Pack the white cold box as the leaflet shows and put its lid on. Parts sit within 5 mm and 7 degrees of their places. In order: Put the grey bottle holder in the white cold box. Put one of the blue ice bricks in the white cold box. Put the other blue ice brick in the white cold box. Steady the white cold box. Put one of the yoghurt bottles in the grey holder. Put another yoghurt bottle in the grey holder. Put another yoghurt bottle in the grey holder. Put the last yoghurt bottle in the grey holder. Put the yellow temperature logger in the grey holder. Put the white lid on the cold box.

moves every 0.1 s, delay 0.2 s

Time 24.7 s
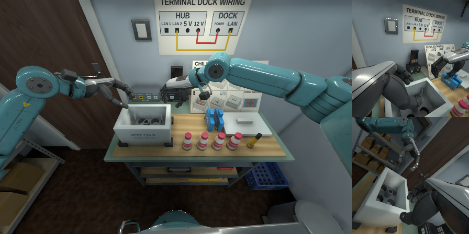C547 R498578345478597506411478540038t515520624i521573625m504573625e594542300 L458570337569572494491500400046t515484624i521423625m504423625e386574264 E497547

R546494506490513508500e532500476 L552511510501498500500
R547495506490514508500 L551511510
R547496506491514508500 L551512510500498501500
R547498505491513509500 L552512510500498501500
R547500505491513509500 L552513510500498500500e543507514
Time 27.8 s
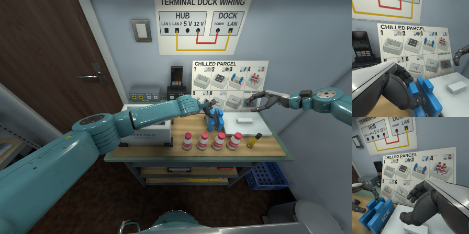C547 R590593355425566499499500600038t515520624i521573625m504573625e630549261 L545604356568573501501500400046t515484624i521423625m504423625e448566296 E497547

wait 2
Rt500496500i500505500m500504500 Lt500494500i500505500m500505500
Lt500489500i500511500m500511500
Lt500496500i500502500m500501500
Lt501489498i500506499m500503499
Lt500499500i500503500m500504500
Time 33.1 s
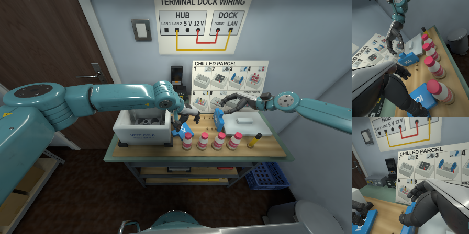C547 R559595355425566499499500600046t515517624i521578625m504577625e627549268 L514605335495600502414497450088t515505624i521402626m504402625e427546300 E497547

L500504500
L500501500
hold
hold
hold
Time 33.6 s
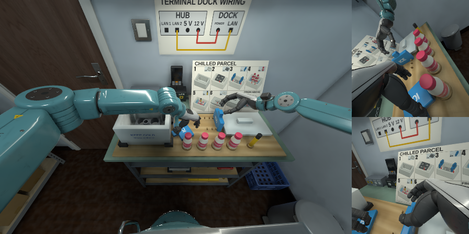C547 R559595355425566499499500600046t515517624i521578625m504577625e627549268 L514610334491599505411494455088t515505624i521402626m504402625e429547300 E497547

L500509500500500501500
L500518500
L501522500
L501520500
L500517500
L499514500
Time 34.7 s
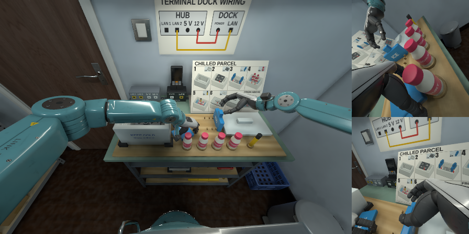C547 R559595355425566499499500600046t515517624i521578625m504577625e627549268 L514622334490599505411493455088t515505624i521402626m504402625e431554299 E497547

Lt500492500i500507500m500509500
Lt500489500i500510500m500512500
Lt500489500i500509499m500510500
Lt500497499i500507499m500505500
Lt500501500i500499500m500501500
Lt500493501i500502501m500502500
Lt501484500i500506500m500504499
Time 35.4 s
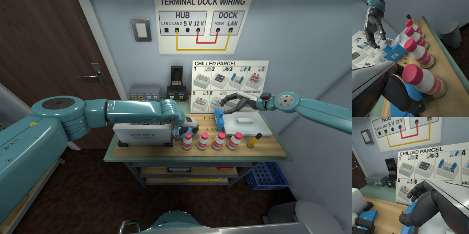C547 R559595355425566499499500600046t515517624i521578625m504577625e627549268 L514622334490599505411493455069t515497624i521412625m504412625e431554299 E497547

L501499501500499500500t501479499i499511500m500506499
L506499504500498500500t501481499m500507499
L510499507500497500500t500481499i500512500m500509500
L512499509500494500500t500482499
L510499509500492500500m501509499
L509499508500491500500
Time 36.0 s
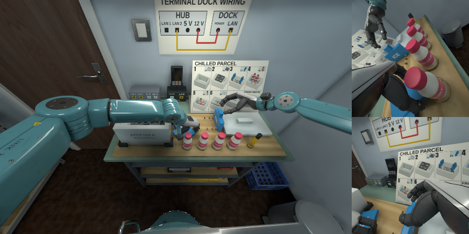C547 R559595355425566499499500600046t515517624i521578625m504577625e627549268 L516622336490599505412493453067t516494625i521412626m504412625e434554299 E497547

L508500508501490500500
L507500509501490500500
L507500508500490500500
L506500509500490500500
L506500508500491500500
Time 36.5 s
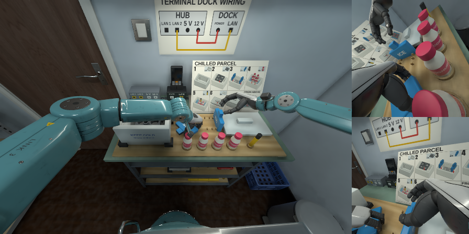C547 R559595355425566499499500600046t515517624i521578625m504577625e627549268 L521622341489599503421494438067t516494625i522412626m504412625e441555300 E497547

L505499508500491500500e511505498
L505499509500491500500e510510497
L505500509501490500500e511512496
L504500509501490500500e512511496
L504499510500491500500e513506496
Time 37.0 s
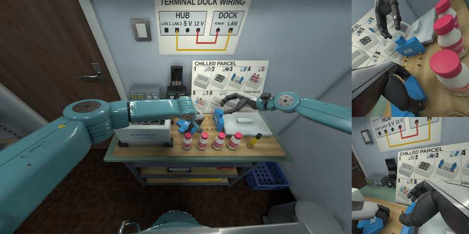C547 R559595355425566499499500600046t515517624i521578625m504577625e627549268 L524622345489599501434493426067t516494625i522413626m505412625e447557299 E497547

L503500510500491500500
L503500511500490500500
L503500511500490500500
L503500512501491500500
L503499513501491500500
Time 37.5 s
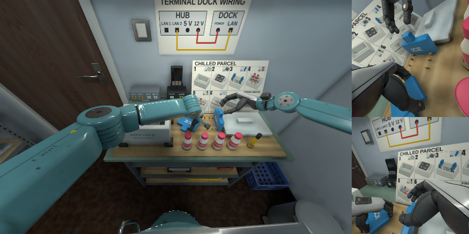C547 R559595355425566499499500600046t515517624i521578625m504577625e627549268 L526622351489599499449493415067t516494625i522413626m505412625e454560297 E497547

L502499513500492500500
L501500512500493500500
L500500508
hold
hold
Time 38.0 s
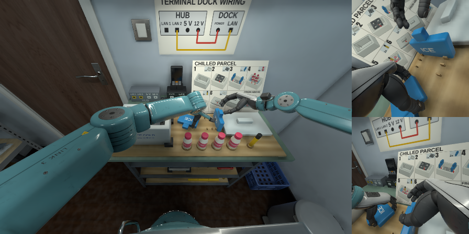C547 R559595355425566499499500600046t515517624i521578625m504577625e627549268 L527622357490599497463493407067t516494625i522413626m505412625e463559295 E497547

hold
Lt500490500i500506500m500504500
L500499500t499500500i500500501m500501500
L500498500t500501500i500499500m500499500
R500499500 L500496500t500501500i500498500m500498500
R498492500501499498500 L499489500t500501500i500498500m500498500
R496484499503497495500 L497479499500499499500t500502500i500497500m500497500
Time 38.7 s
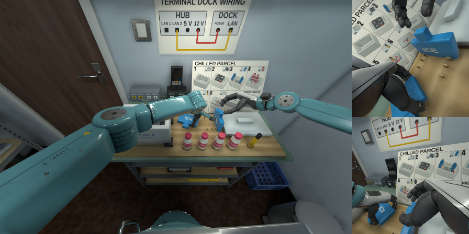C547 R559595355425566499499500600046t515517624i521578625m504577625e627549268 L527622358490599497463494407070t516496625i522411626m504412626e464559295 E497547

R491480499506494492500 L489467498499498497500t500505500i500496500m500494500
R486481498508491489500 L480458496498498494500i500496500m500495500
R481484498509490487500 L471457494498498491500
R479487497509490486500 L464459492498497490500
R477490496509489486500 L460462490497497490500e443493501
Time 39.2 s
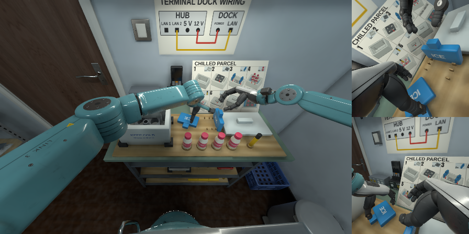C547 R556588354433574499491493599046t515517624i521578625m504577625e627546269 L523608357494600497465495406080t516501625i522406626m504406626e453553299 E497547

R476493496509489487500 L457465490497497490500
R476496496509490487500 L454469489497497490500
R476499496509490486500 L452471489497497490500
R475501496510490486500 L451474489497498490500i499500499
R475503496509490487500 L450476488497498490500
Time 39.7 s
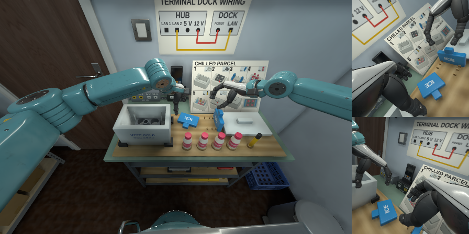C547 R545584353454589502468481593046t515517624i521578625m504577625e623543275 L502588352513599494470498405082t516502625i522405626m504405625e423549299 E497547

R476504495509490487500e487495516 L450478488497497490500
R477506495509490486500 L449479488497497490500
R477508496510489486500 L448481488497497490500
R478510496509489487500 L447483488497497491500
R478512495509490487500 L448484488498498491500
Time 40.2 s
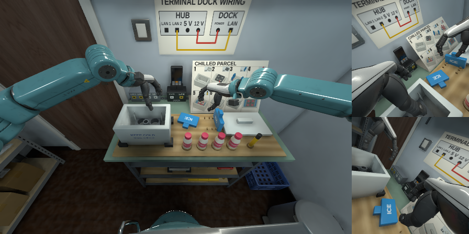C547 R532586351476596512446477581046t515517624i521578625m504577625e616541284 L476575345532594491474500403082t516502625i521405625m504405625e395547286 E497547

R479513495509490486500 L448485487498498490500
R481514496510490486500 L447486487498497490500
R482516496510490486500 L446488487497497490500
R484518496509490487500 L447490487497497490500
R485519497509490487500 L447491488498497490500
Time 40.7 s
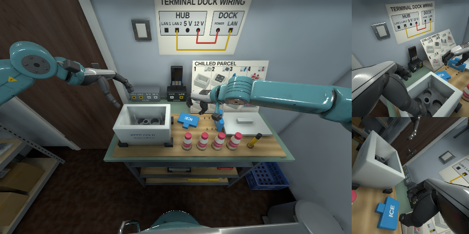C547 R522593349498596527426480565046t515517624i521578625m504577625e608543292 L449566338549587491479501402082t516502625i521405625m504405625e376547264 E497547

R487521497509490486500 L446494488498498490500
R489521497509490486500e483504510 L446497487498498490500
R492521497509490487500e486504508 L449502488498498492500
R494520498508491489500e488506506 L456506489498498494500
R496519499506494492500 L470509493498499496500e498503487
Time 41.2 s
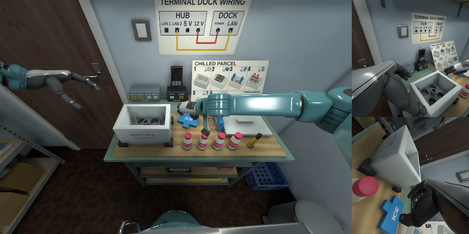C547 R515603348515589544412492547046t515517624i521578625m504577625e598546298 L420562331565576491484501401082t516502625i521405625m504405625e367544244 E497547

R498516499504496495500 L483511496e501517496
R500512499502498497500 L492511498499500499500e502520499
R500506500 L495507499e502514500
L499502500
hold
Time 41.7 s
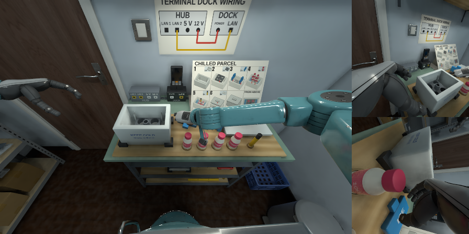C547 R513612347521581555407500536046t515517624i521578625m504577625e594550300 L406566327570571490486500401082t516502625i521405625m504405625e367548238 E497547

R500501500
hold
hold
R500504500
R501512500500499500500
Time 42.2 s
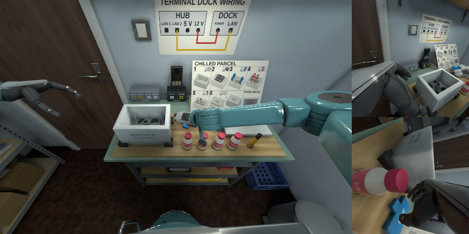C547 R513612348521581555407500536046t515517624i521578625m504577625e593550300 L405567328570571490487500401082t516502625i521405625m504405625e367550238 E497547

R501518500
R500519500
R500517500
R500514500
R500509500
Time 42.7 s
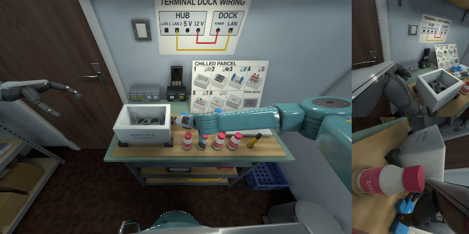C547 R513619348521581555407500536046t515517624i521578625m504577625e593554299 L405567328570571490486500401082t516502625i521405625m504405625e367550238 E497547

hold
hold
Rt500501500
Rt500507500i500494500m500494500
Rt500512500i500489500m500489500
Ri500489500m500489500
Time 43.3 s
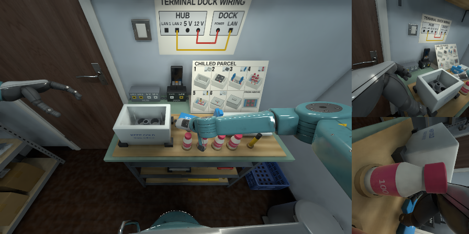C547 R513623348521581555407500536045t515517624i521577625m504577625e592557299 L405567328570571490486500401082t516502625i521405625m504405625e367550238 E497547

Rt501504500i500498500m500499500
Rt502513496i500494498m500498498
Rt503525491i499486495m500494497
Rt503529489i499482494m500491496
hold
R499498501498501500500t503528490i499479494m500488497
R499495502495502502500
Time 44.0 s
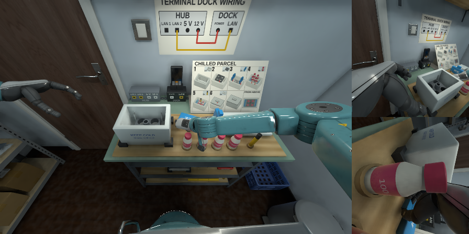C547 R513623348521581555407500536026t515528623i521569625m504570624e592557299 L405567328570571490486500401082t516502625i521405625m504405625e367550238 E497547

R497492503492505504500t503528489
R496489504488507505500
R495487505486508506500
R495487506486509507500t502527490i500482494m501490496
R496487506487511508500e495487505
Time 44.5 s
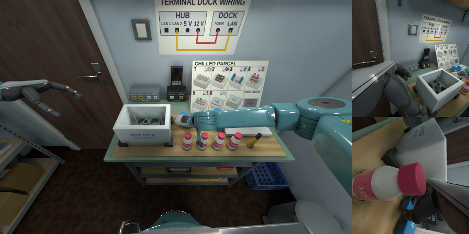C547 R512620349520588543409500542026t515528624i520568625m504569625e591554300 L405567328570571490486500401082t516502625i521405625m504405625e367550238 E497547

R497487507487511508500t502525491m501491497e496488504
R498488507487511508500i500483495
R498487508488511509500
R499488508489511509500i499484495
R501489508490511509500
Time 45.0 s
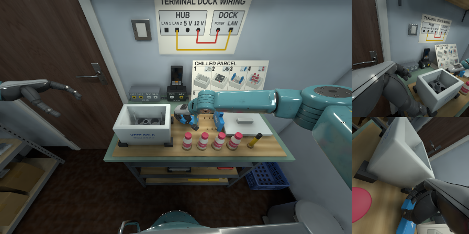C547 R510614351512598517419500558026t515528624i521568625m504569625e589547302 L405566327570571490486500401082t516502625i521405625m504405625e367550238 E497547

R502490508490511510500t502524492i499484495
R503491508490511510500
R504491508491512510500
R505491507492512511500
R506492507492512511500
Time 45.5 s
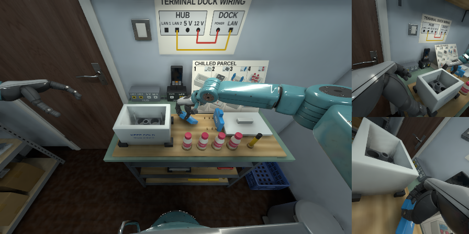C547 R510608354495600496432500574026t515527624i521568625m504569625e590547302 L405566327570571490486500401082t516502625i521405625m504405625e367550238 E497547

R506492506492512511500
R507493506493512512500
R508494505494512512500
R509494504494512512500
R509494502495512512500e514502491
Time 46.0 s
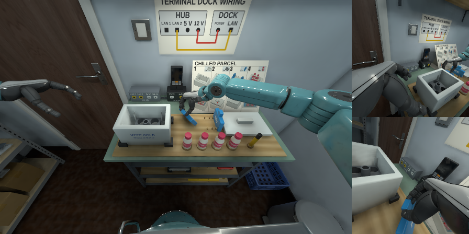C547 R512604357472595484451500587026t515527624i521568625m504569625e594550299 L405566327570571490486500401082t516502625i521405625m504405625e367550238 E497547

R510494502496512513500e516502490
R511496500496512513500
R511497499496512513500
R510496499497512513500
R511498497497512513500
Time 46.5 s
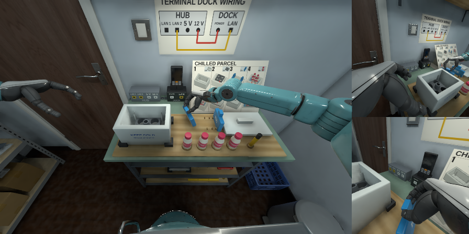C547 R516601359447584485472499596026t514527624i521568625m504569625e602552294 L405566327570571490486500401082t516502625i521405625m504405625e367550238 E497547

R511498497498512513500
R511498496499512512500
R510498495500511512500
R508499495500509510500
R505500496500507507500
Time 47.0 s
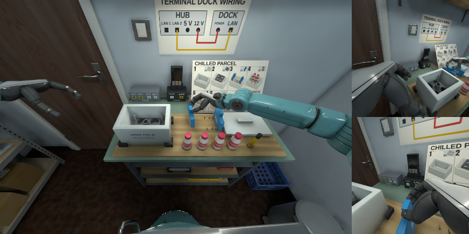C547 R521599358427568496494500600026t514527624i521568625m504569625e611557286 L405566327570571490486500401082t516502625i521405625m504405625e367550238 E497547

R503499497500504505500
hold
hold
hold
R500491500
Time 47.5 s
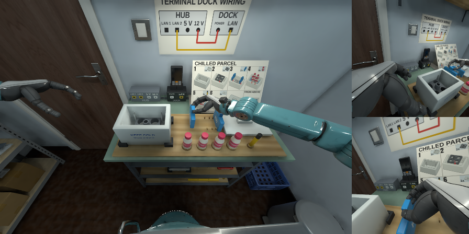C547 R523598356419559504505499600026t514527624i521568625m504569625e614562281 L405566327570571490486500401082t516502625i521405625m504405625e367550238 E497547

R500480500
R496466499
R490458498e500482507
R480454496e494482513
R470456494500499500500
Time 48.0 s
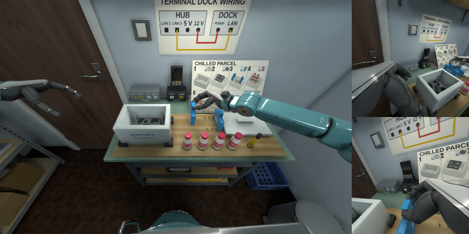C547 R523590356419559504505499600026t514527624i521568625m504569625e615559281 L405566327570571490486500401082t516502625i521405625m504405625e367550238 E497547

R462462493
R456469492500499500500
R451476491
R449481490500499500500e464496525
R448486490e460496524
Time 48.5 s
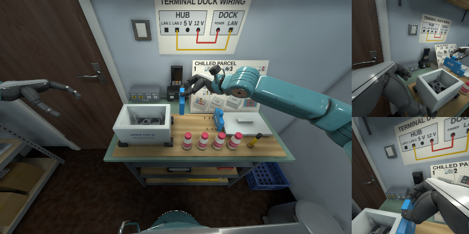C547 R506569353419559503504500600026t514527624i521568625m504569625e607553291 L405566327570571490486500401082t516502625i521405625m504405625e367550238 E497547

R447491490500499500500e457498521
R446495489e454500519
R446497489e453501515
R446501490500499501500e452502512
R447504490e452502508
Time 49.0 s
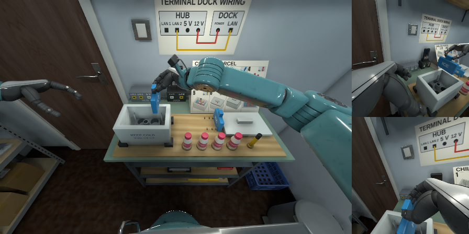C547 R478562347419559502502500600026t514527624i521568625m504569625e584552303 L405566327570571490486500401082t516502625i521405625m504405625e367550238 E497547

R452508490
R459509491500500500500
R470511494
R480511496
R490509498
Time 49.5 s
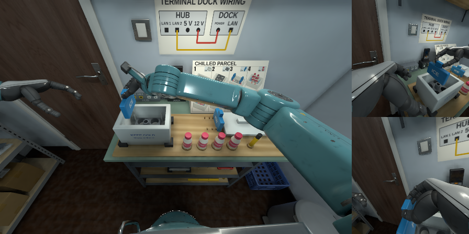C547 R451565342419559501501500600026t514527624i521568625m504569625e560554306 L405566327570571490486500401082t516502625i521405625m504405625e367550238 E497547

R496504499
R499501500
hold
hold
R501500500
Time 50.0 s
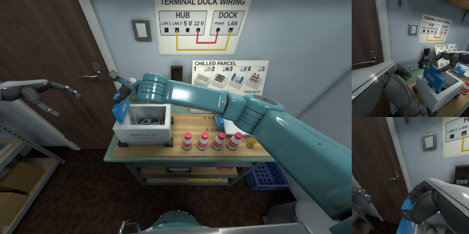C547 R445569341419559501501500600026t514527624i521568625m504569625e554556306 L405566327570571490486500401082t516502625i521405625m504405625e367550238 E497547

hold
hold
R500504500499500500500
R500509501t504524492
R500512501e501503499
R500514500
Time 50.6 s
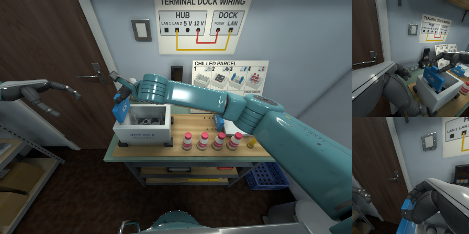C547 R445570341419559500501501600026t514527624i521568625m504569625e555557306 L405566327570571490486500401082t516502625i521405625m504405625e367550238 E497547

R501519500
R501527500t503526491
R500531501
R500533500e500516494
R500532499
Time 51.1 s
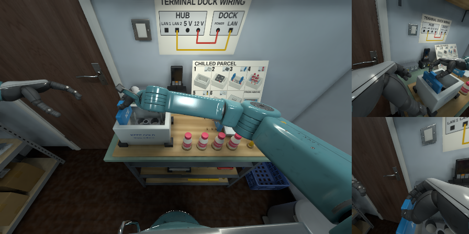C547 R445580341419559500501501600026t515527624i521568625m504569625e555562304 L405567328570571490486500401082t516502625i521405625m504405625e367550238 E497547

R500531500
R500527500
R500520500t503525491
R500510499
R500503500
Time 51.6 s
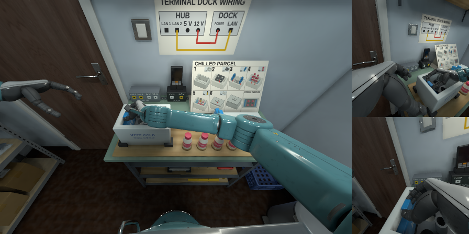C547 R445597341419559500501501600026t515527624i521568625m504569625e555572300 L405567328570571490486500401082t516502625i521405625m504405625e367550238 E497547

R500501500
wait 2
Rt502520494i500487496m500493497 Lt500498500i500504500m500502500
R500500500t501507498i500496499m500497499 L501499500t500492500i500510500m500508500
R500499500t500499500i500501500m500501500 L508496501t499489500i500513500m500512500
R501498500t500499500i500501500m500501500 L517493503t499489500i500513500m500512500
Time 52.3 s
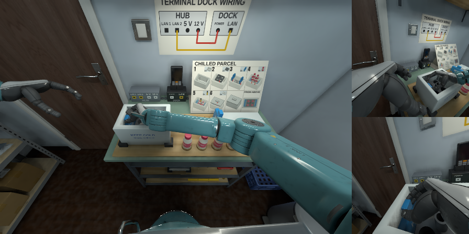C547 R445599341419559500501501600026t515527624i521568625m504569625e555573299 L405567328570571490486500401081t516502625i521406625m504405625e367550238 E497547

R508492500t500499500i500502500m500502500 L532494506500499500500t500489500i500506500m500511500
R517486500t500498500i500502500m500502500e518489507 L544498508t500492500i500504500m500505500
R531483501500499499500t500494500i500505500m500504500e532485508 L551501508501499501500t500497500m500504500
R543482502500497498500i500503500m500503500 L552504509501498501500t500498500
R550483502500497497500 L553505509t500497499i500503500m500503499
